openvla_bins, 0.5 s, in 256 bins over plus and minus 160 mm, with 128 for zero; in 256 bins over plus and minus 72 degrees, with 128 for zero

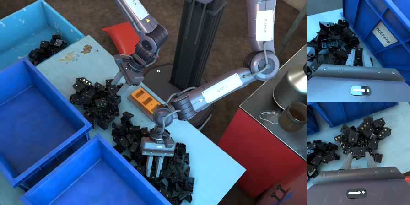R -142 -59 1144, -57 61 55, -46 -79 40, 41. L -3 245 1022, -17 97 20, -96 -11 -27, 22. Base. Camera 1043, 6 -53 -85

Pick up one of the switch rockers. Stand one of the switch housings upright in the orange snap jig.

130 124 121 128 128 128 3 129 122 122 128 128 128 1 128 128 128
